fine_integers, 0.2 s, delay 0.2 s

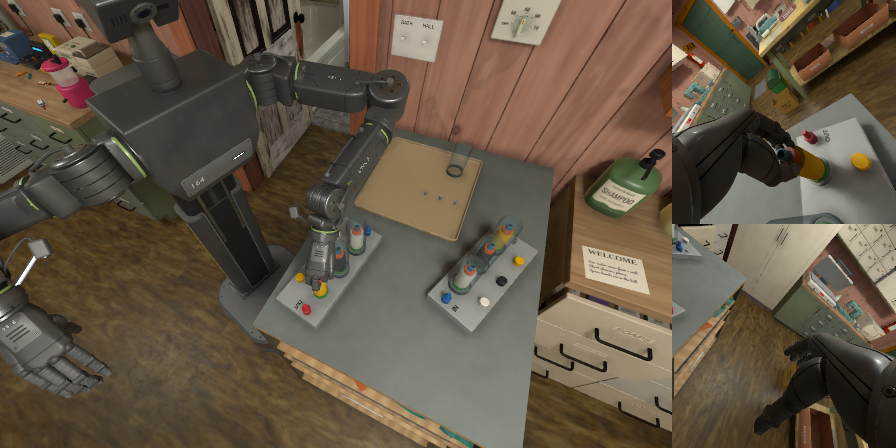R 323 -384 1173, 0 0 -100, 100 0 0, 81, tips 13 -10 103, 18 89 104, 3 90 105, -11 90 102, -24 88 86. L 434 -10 987, 0 0 -100, -50 87 0, 17, tips 12 -22 104, 21 -51 105, 5 -53 105, -9 -36 47, -19 -35 43. Base. Camera 697 -198 1651, -41 41 -81, 75 67 -4
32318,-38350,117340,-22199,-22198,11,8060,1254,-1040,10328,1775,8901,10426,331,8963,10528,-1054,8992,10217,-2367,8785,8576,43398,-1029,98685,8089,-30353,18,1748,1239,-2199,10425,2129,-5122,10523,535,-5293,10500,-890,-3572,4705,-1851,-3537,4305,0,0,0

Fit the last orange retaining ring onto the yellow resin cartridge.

32357,-38328,117339,-22208,-22206,19,8060,1252,-1034,10329,1776,8898,10428,330,8961,10528,-1056,8989,10218,-2367,8784,8577,43407,-1085,100351,8162,-30318,-15,2308,1241,-1879,10448,2133,-5459,10535,535,-5645,10507,-908,-3598,4695,-1821,-3538,4307,6,2,-2
